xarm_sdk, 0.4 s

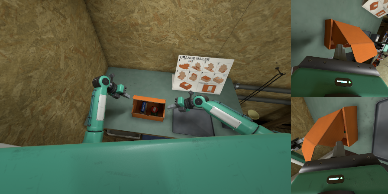R 474 -187 150, 19 70 -68, -18 -66 -73, 0. L 542 92 203, 6 -58 -81, -20 -80 56, 0. Base. Head -3 58. Camera 125 -5 851, 53 -3 -85, -5 -100 0
right.set_servo_cartesian([474.2, -187.1, 150.5, -133.1, 0.1, -15.4])
right.set_gripper_position(0)
left.set_servo_cartesian([542.4, 92.1, 203.4, 145.4, -9.5, -7.7])
left.set_gripper_position(0)
base.move(0.0, 0.0, 0.0)
head.move(-2.9, 57.6)

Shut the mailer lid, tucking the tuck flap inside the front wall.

right.set_servo_cartesian([445.3, -182.4, 118.4, -111.5, -0.3, -22.4])
left.set_servo_cartesian([526.4, 76.2, 276.1, 155.8, -22.5, -5.9])
left.set_gripper_position(1)
head.move(-2.8, 57.6)
